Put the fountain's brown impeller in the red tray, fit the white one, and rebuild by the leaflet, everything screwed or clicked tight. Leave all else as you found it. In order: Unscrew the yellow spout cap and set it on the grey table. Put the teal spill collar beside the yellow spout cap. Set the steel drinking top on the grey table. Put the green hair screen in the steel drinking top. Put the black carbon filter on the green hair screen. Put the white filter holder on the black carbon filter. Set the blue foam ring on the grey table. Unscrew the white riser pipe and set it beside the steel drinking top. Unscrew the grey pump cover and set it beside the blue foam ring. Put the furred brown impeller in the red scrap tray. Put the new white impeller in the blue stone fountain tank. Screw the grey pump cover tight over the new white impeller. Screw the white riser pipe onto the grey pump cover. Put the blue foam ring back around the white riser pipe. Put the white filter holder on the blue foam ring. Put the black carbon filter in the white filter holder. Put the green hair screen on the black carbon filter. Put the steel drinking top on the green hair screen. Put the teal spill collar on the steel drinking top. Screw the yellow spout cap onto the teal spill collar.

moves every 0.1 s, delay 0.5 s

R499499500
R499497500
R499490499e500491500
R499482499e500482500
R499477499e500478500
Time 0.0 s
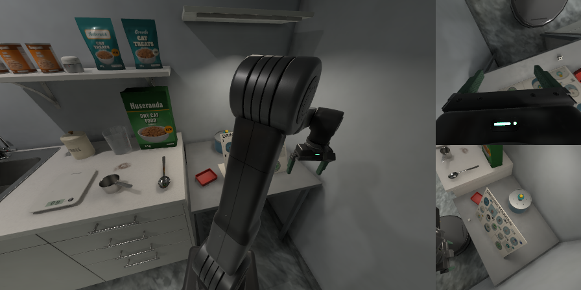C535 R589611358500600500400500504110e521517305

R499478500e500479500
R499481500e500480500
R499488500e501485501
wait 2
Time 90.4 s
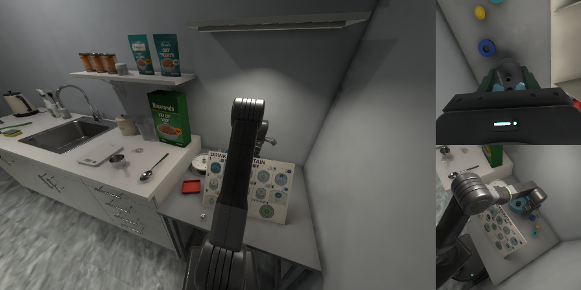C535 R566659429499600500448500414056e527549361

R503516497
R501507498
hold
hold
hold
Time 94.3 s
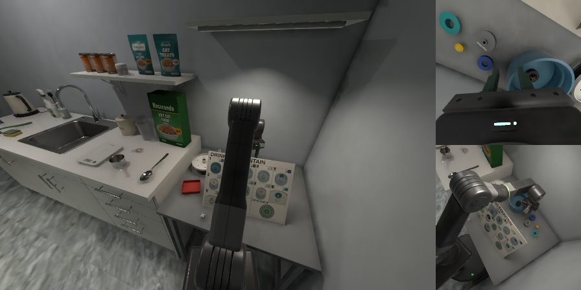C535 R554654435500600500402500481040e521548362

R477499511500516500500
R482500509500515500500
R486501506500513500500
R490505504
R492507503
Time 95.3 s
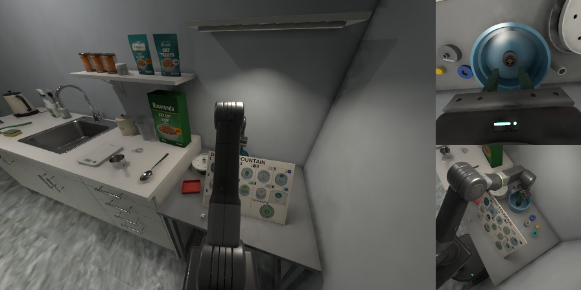C535 R532656446500600500405501531040e510553368

R500503499500494500500
R500507499500488500500
R500509499500485500500
R500509499500484500500
R499509499500483500500
R499509499500483500500
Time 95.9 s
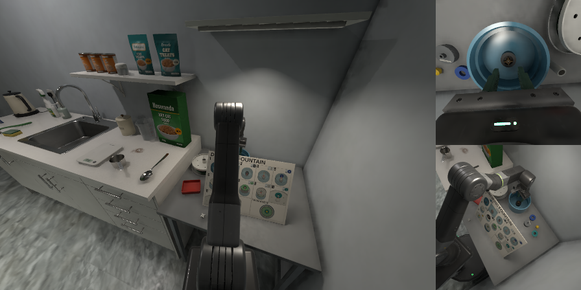C535 R532657446500600500403500525040e510553368

R500510499501484500500
R500510499501484500500
R500509499500483500500
R500508500500483500500
R500508499500484500500
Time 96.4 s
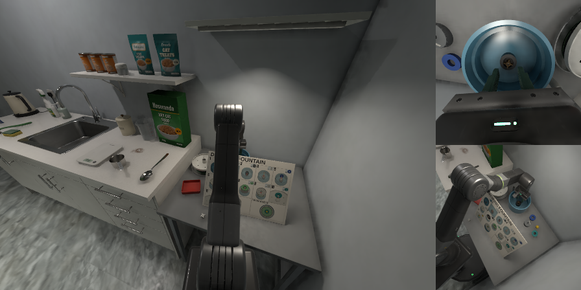C535 R532662446500600500400500497040e510556370

R500508499500485500500
R500510499500490500500
R500511499500496500500
R499510499
R499507499
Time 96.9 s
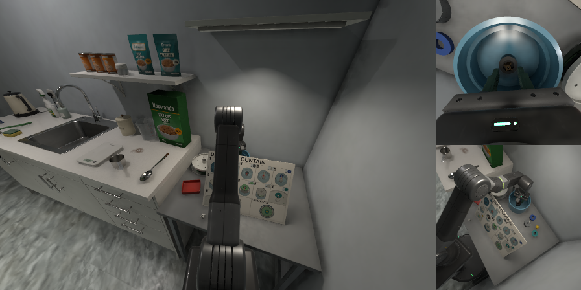C535 R532668446500600500407500463040e510558372

R500503499
hold
R500499499500500500460
hold
hold
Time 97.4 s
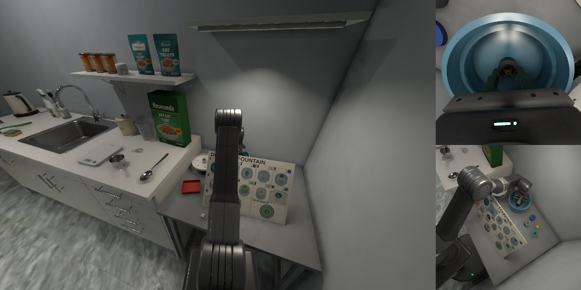C535 R532673446500600500410500457040e510561374

hold
hold
hold
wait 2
R500489500
R500477500
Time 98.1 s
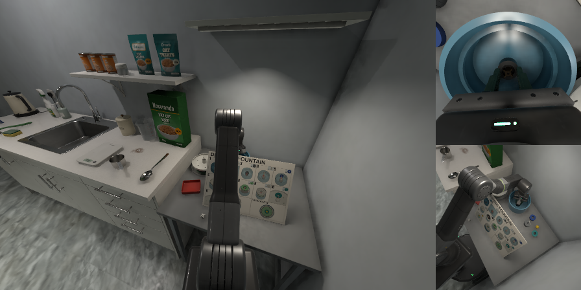C535 R532674446500600500410500457019e510561374

R500462499
R498453499
R489457499500502500500
R477470499500505500500
R463484499500508500500
R451494499500511500500
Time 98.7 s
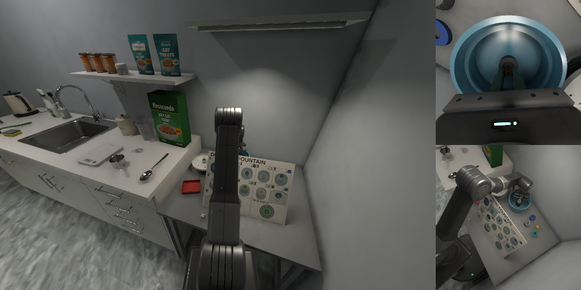C535 R532664446500600500410500457019e510556370

R447499496500512500500
R447501492500511500500
R448502486500511501500
R450503481500511501500
R453505476500511500500
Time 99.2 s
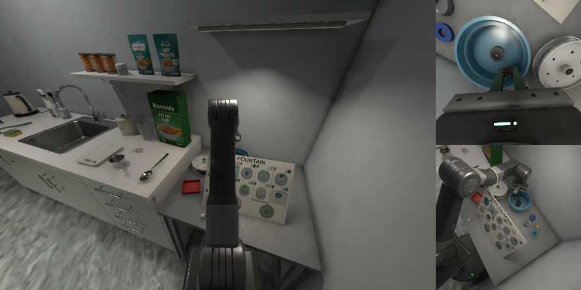C535 R516650447500600500405500468019e502549365

R455505471500512500500
R459505466500513501500
R462505463500512501500
R466507459500511500500
R470509456500511500500
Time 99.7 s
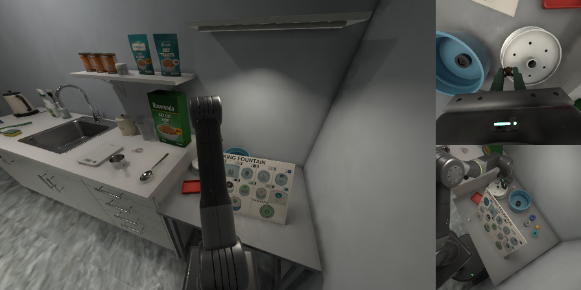C535 R486653437501600500400501492019e488545359

R475513455500512501500
R480518456500512501500
R484521459500512500500
R487521465499510500500
R492518477499506501500
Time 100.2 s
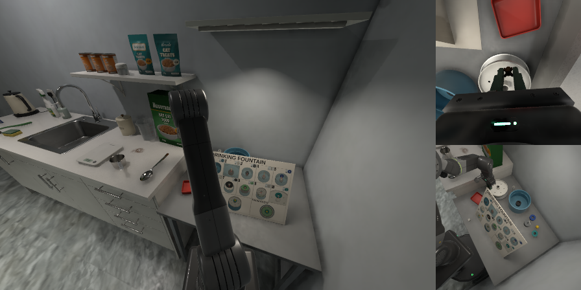C535 R466657415500600501401500515019e478537347

R496514489
R499508496
R500502498
hold
hold
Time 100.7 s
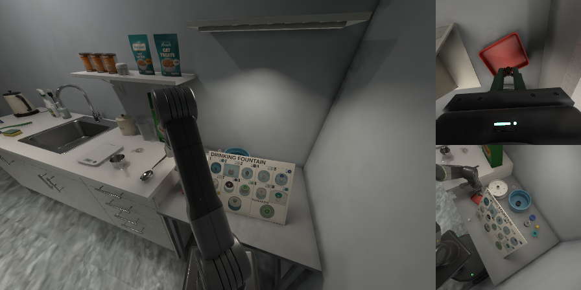C535 R459668398500600500405500532019e472536342

hold
hold
R502499499
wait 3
R501505499
R501511499
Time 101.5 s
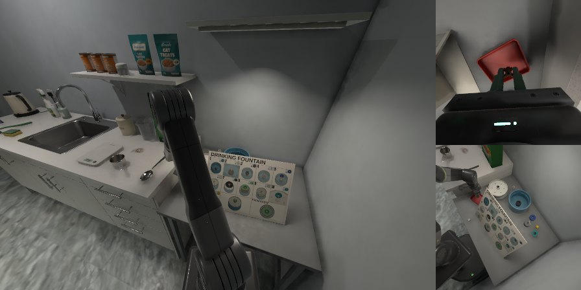C535 R459670397500600500405500532019e471536343

R501515499
R501516499
R501512499
R501506499501500500517
R501502499
hold
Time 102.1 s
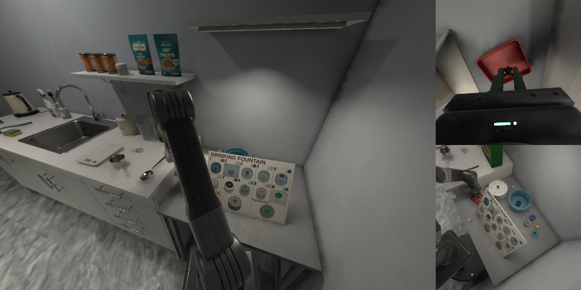C535 R459673397500600500405500532019e470539346

hold
hold
hold
hold
hold
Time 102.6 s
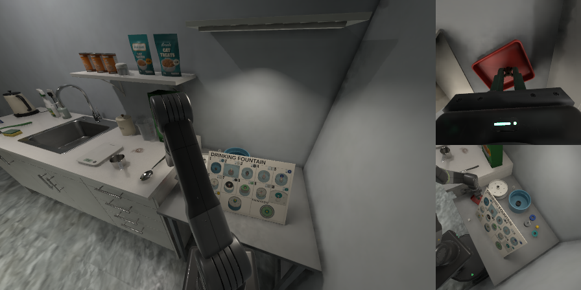C535 R459678397500600500405500532019e468541348

R500489498
R500479495500500500504
R498479482500501500500
R497486468500502500500
R499492455500502500500
R502497448500503500500
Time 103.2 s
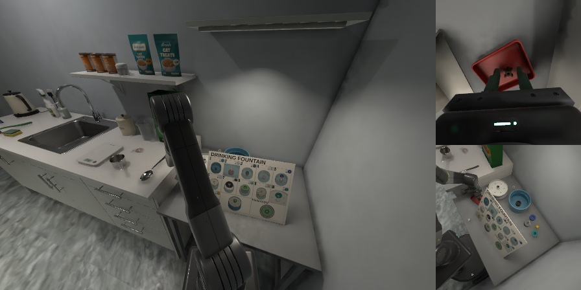C535 R459675396500600500405500532036e469540346

R510499447500503500500
R519500449499503500500
R529500454499503500500
R535500459500503500500
R539500466500503500500
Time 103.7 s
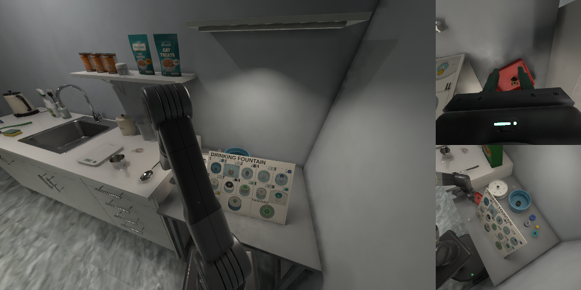C535 R458670378500600501406500535040e470531333

R538501473
R527505483499501500500
R514509491
R506507496
hold
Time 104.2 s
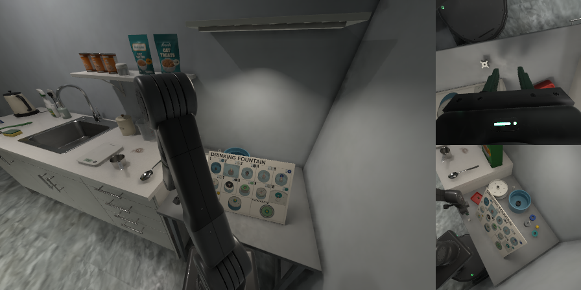C535 R476670353500600500409500541040e477524323

hold
hold
R500500500
hold
R500500500
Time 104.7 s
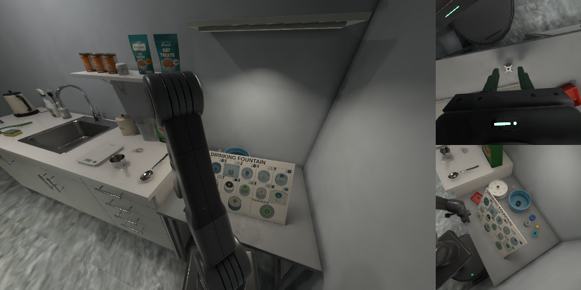C535 R482673349500600500409500541040e478525326

R500501500
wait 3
R501507500501499500500
R501515500501498500500
R501514500500498500500
R501509500
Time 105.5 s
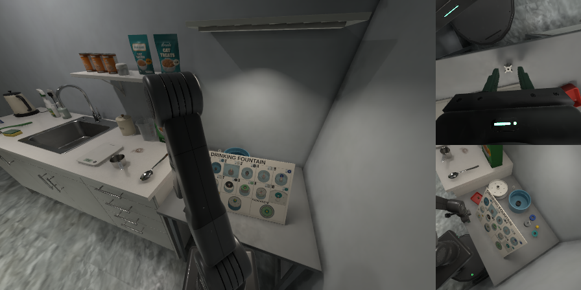C535 R482673350500600500409500541040e478525326

hold
hold
R500500500500500500460
hold
hold
R501499499
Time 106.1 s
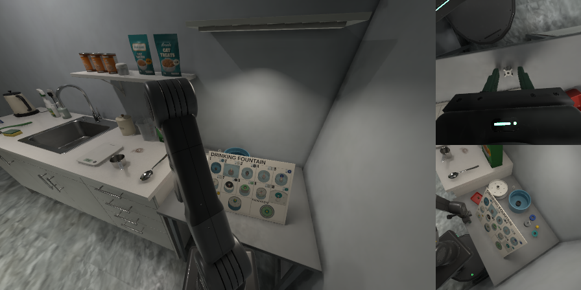C535 R482679350500600500408500539040e473530333

hold
hold
hold
hold
R499490502
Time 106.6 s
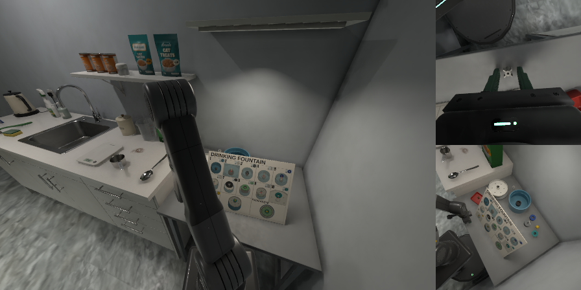C535 R482679350500600500408500539019e473530333

R495481506
R484480518
R474484531500499500500
R468486538
R467488540500499500500
R470488542
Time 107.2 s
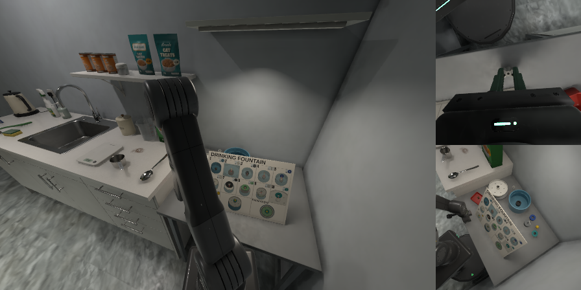C535 R481675351500600500408500539019e476526328

R475488545500499501500
R481488547
R487488549
R491488551501499500500
R495488551
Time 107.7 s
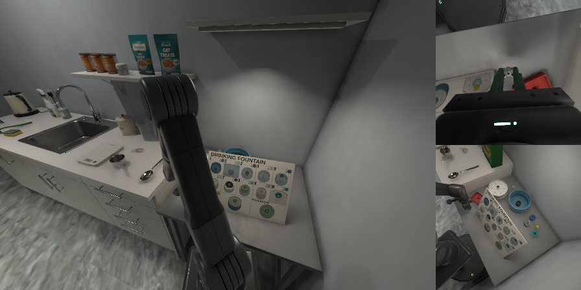C535 R463666374501600500407501538019e474527328

R505488549
R517488547501499500500
R527489544
R533490540500499500500
R539491534
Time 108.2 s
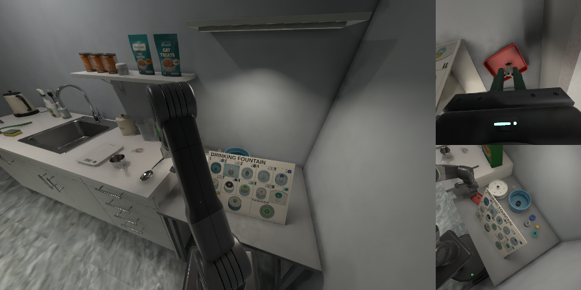C535 R457660399500600500407500536019e473533339

R544492529
R547493525501499500500
R549494522
R549494521
R549493521
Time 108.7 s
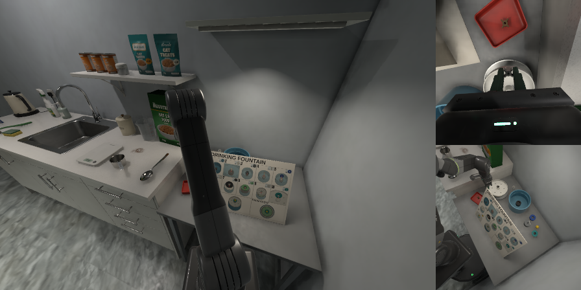C535 R475655424500600499406500535019e481539350

R550494519500499500500
R551496517
R551498515
R551500513501499499500
R546504511
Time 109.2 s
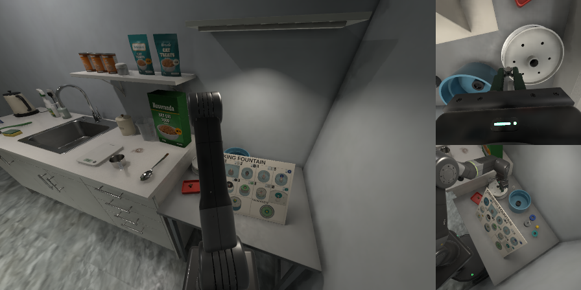C535 R501651437500600500406500534019e493543358

R538511509
R523525506
R509535502
R501531499
R499519499
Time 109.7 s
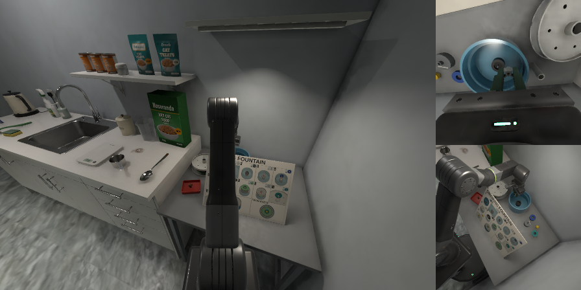C535 R526652445500600500405500532019e507549365

R499508499
hold
hold
hold
hold
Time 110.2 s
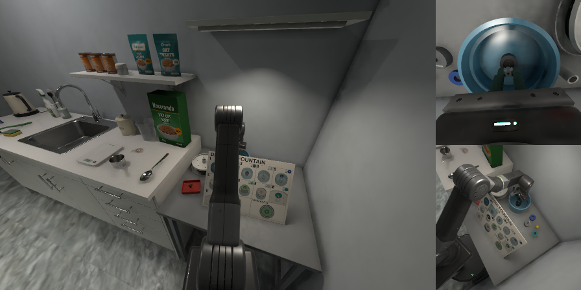C535 R532666447500600500405500532019e510557371

hold
hold
R500498499
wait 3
R499502499
R499505499
R500506499
R500504499
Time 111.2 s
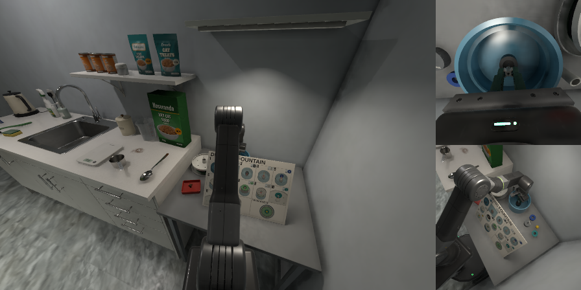C535 R532666446500600500405500532019e510557371

R500503499
R500502499
R500501499
hold
hold
R499505499
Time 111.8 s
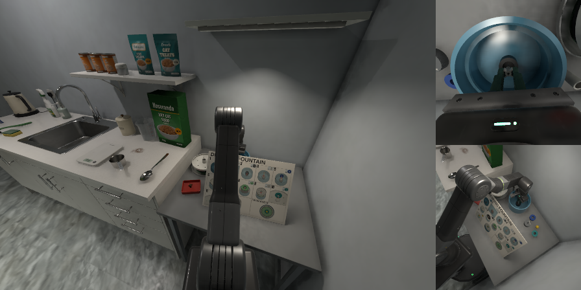C535 R532669446500600500405500532019e510559372

R500510499
R500510499
R500506499500500500517
hold
R500500499
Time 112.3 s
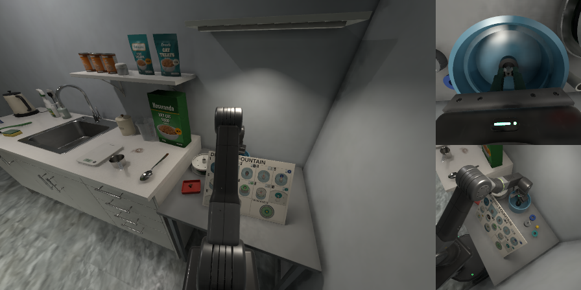C535 R532671446500600500405500532019e510559373

hold
hold
hold
hold
hold
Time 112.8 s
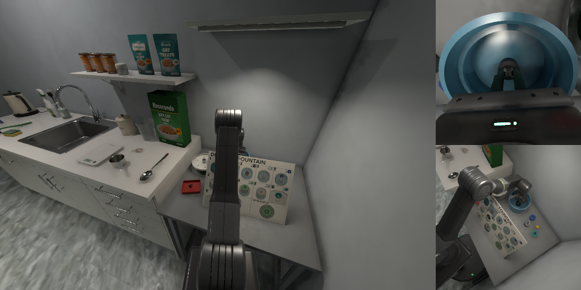C535 R532674446500600500405500532036e510561374

R499489499
R499477499
R500464499
R502458498500499500540
R506465496500496500500
R511479494499493500500
R517490491499488500500
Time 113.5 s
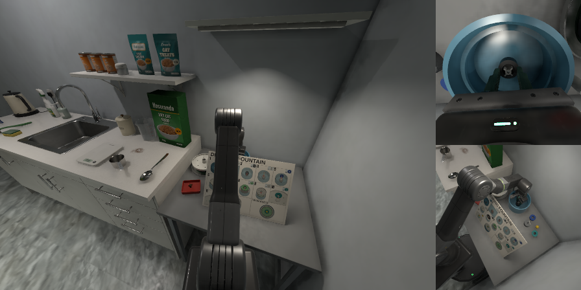C535 R532669446500600500405500532036e510559372

R522496488500484500500
R525498486500482500500
R526499485500482500500
R526500485500482500500
R526499485500482500500
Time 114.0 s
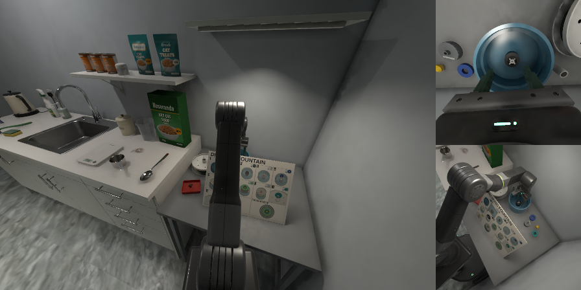C535 R537654444500600500402500521076e512551366

R526499485500482500500
R526499486500482499500
R524500487500482499500
R521501487500482500500
R520504488500483500500
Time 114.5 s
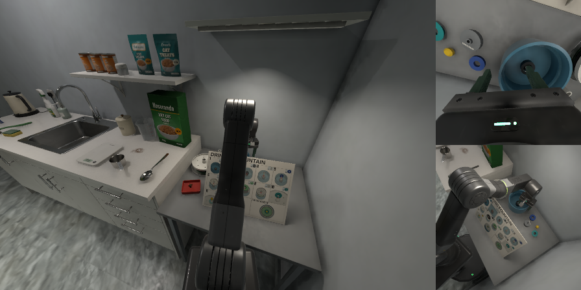C535 R551654436500600500401500486076e520549363

R519507489500483500500
R520513489500483500500
R520518489500483500500
R515519490500484499500
R510517493500486499500
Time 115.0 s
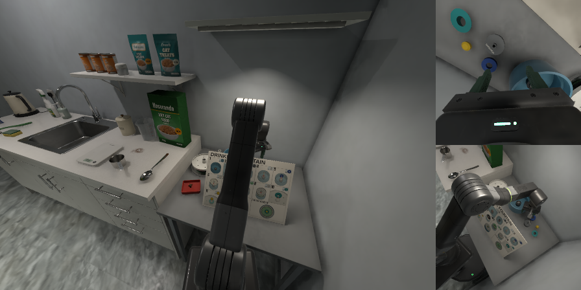C535 R566656429500600500413500450076e526548360

R506514495500491500500
R504513497
R501508498
hold
hold
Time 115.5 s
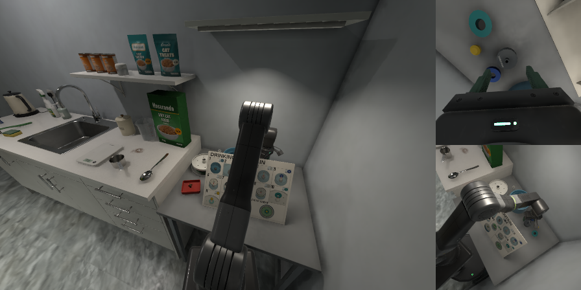C535 R574665425500600500430500428076e532552362

hold
hold
R500508500
R500517500
R499523499
R499523498
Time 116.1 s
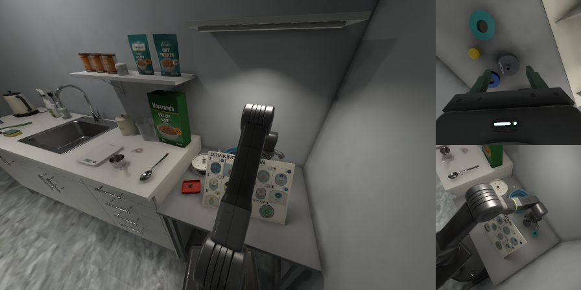C535 R575668424500600500432500426076e534553363

R499516499
R499508499
R499502499
hold
hold
R499499499500500500460
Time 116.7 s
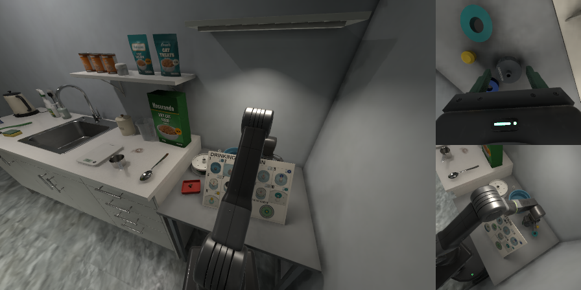C535 R575679424500600499432499426076e535559367

R499499499500500500460
R500499500500500500460
hold
R499500499
R499499499501500499460
R499499499501500499490
R499500499500500500490
R499500499500500500490
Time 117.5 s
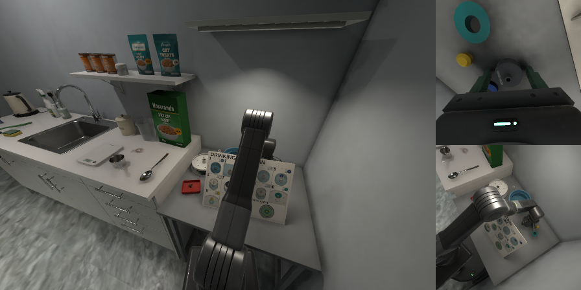C535 R575680424500600499432499426056e535560367

hold
hold
hold
hold
R498490500
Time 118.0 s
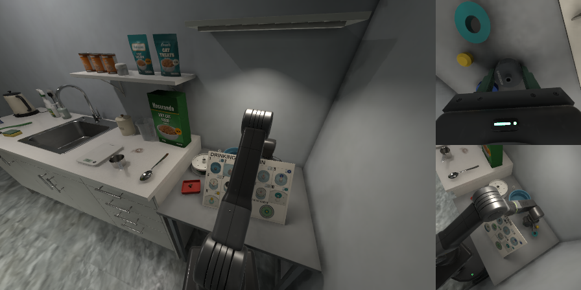C535 R575680424500600500432500426056e535560367

R497480501
R494475502500496500500
R491476503500491500500
R487473506500487500500
R483470508500484500500
R481468509500482500500
R479469510500481500500
R477473511500481500500
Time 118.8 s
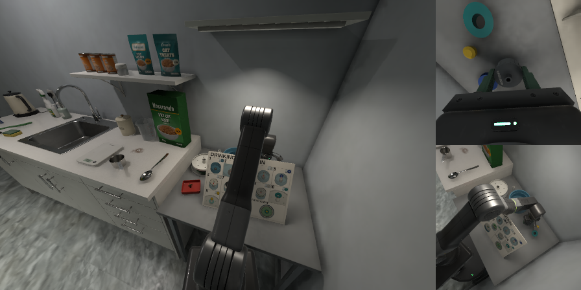C535 R573671425500600500437500422056e533555364

R474479512500482500500
R471487514500482500500
R468494516500482500500
R467497517500482500500
R466498517500482500500
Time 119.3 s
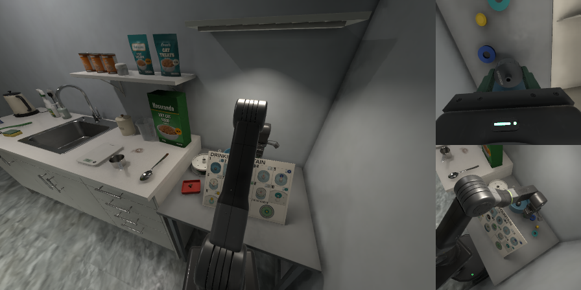C535 R561654432500600500471500404056e525548361

R466499516500481501500
R467501516500482501500
R473509513500486500500
R481518509501490500500
R491530504
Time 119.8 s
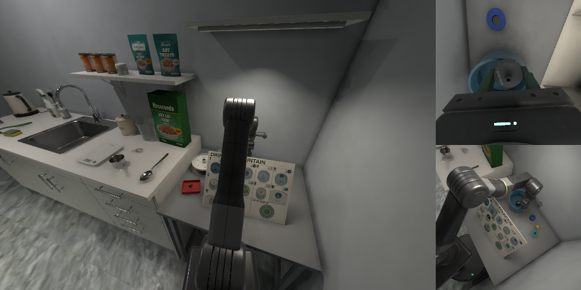C535 R543651441500600500506500400056e516549363

R497539501500499500500
R499534499
R500521499
R500508499
R500501499
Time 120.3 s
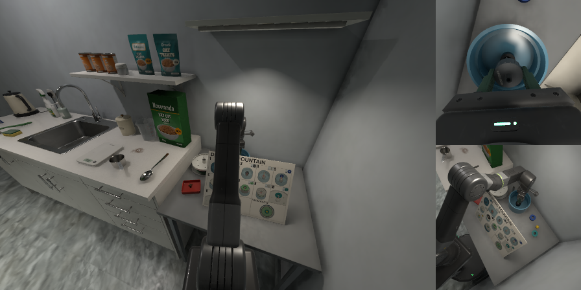C535 R533660447500600500525500403056e510555369

hold
hold
R500502499
R500505499
R500506499
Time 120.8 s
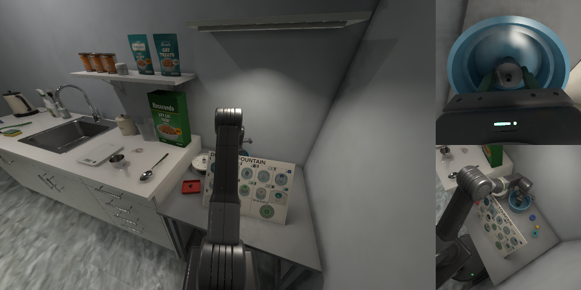C535 R532670446500600500525500403056e510560373

R500504499
R500504499
R500503499
R500502499
hold
hold
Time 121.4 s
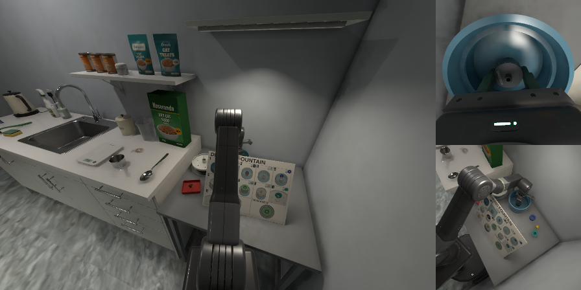C535 R532673446500600500525500403056e510561374

R500502499501522500500
R500502499501545500500
R500502500500553500500
R500502500500553500500
R500502500501553500500
R500502500501554500500
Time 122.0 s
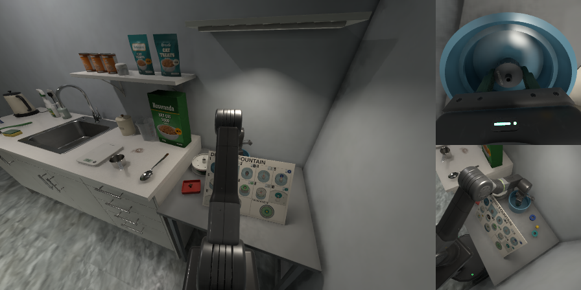C535 R532674447500600500512500401056e510561374

R500502500500554500500
R500502500500553500500
R500502500501553500500
R500502500501554500500
R500502500500554500500
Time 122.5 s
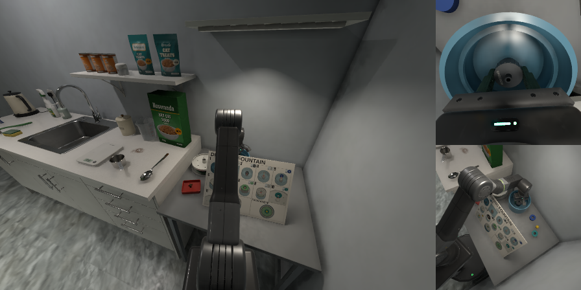C535 R532674447500600500416500445056e510561374

R501502500500553500500
R501502500500553500500
R501502500500554500500
R501502500500554500500
R501502500500553500500
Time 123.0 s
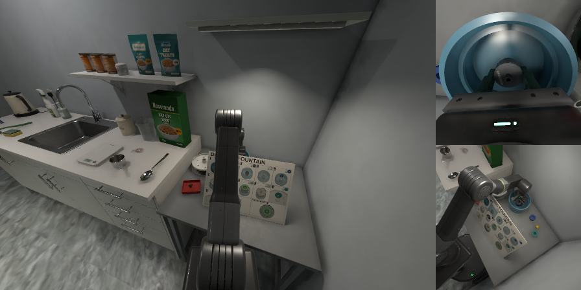C535 R532674447500600500409500542056e510561374

R501502500500553500500
R501502500500554500500
R501502499500554500500
R501502499500553500500
R501502499500553500500
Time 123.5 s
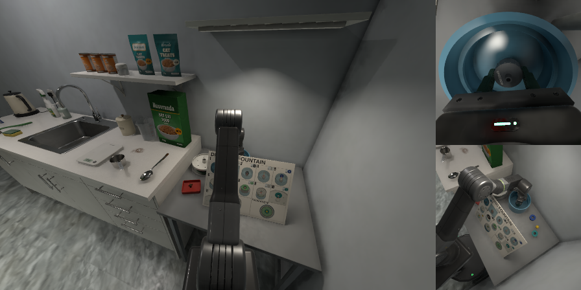C535 R532674447500600500488500599056e511561374

R501502499500554500500
R501502499500554500500
R501502499500550500513
R501502499500531500500
hold
